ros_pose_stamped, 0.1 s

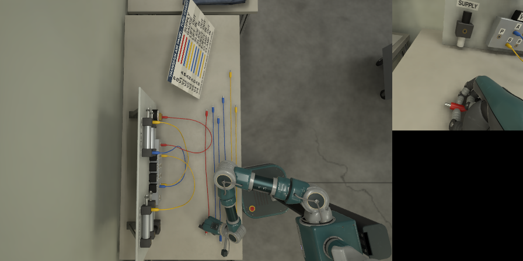R 496 2 -4, 24 34 -91, 82 -57 0, 1, tips 18 34 106, 19 56 107, 7 44 68, -10 40 60, -21 39 55. Camera 467 -436 1320, -1 -7 -100, -98 18 0
pose: {position: {x: 0.4962, y: 0.0021, z: -0.0039}, orientation: {x: -0.867, y: -0.452, z: -0.188, w: 0.096}}
gripper: {position: 0.0010}
thumb: {thumb_x: 0.0179, thumb_y: 0.0342, thumb_z: 0.1062}
index: {index_x: 0.0192, index_y: 0.0562, index_z: 0.1071}
middle: {middle_x: 0.0067, middle_y: 0.0441, middle_z: 0.0679}
ring: {ring_x: -0.0098, ring_y: 0.0404, ring_z: 0.0604}
little: {little_x: -0.0212, little_y: 0.0395, little_z: 0.0547}

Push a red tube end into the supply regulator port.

pose: {position: {x: 0.4958, y: 0.0022, z: -0.0056}, orientation: {x: -0.867, y: -0.452, z: -0.187, w: 0.097}}
gripper: {position: 0.0000}
thumb: {thumb_x: 0.0200, thumb_y: 0.0492, thumb_z: 0.0972}
index: {index_x: 0.0215, index_y: 0.0432, index_z: 0.0991}
middle: {middle_x: 0.0067, middle_y: 0.0441, middle_z: 0.0649}
ring: {ring_x: -0.0099, ring_y: 0.0409, ring_z: 0.0578}
little: {little_x: -0.0211, little_y: 0.0404, little_z: 0.0534}
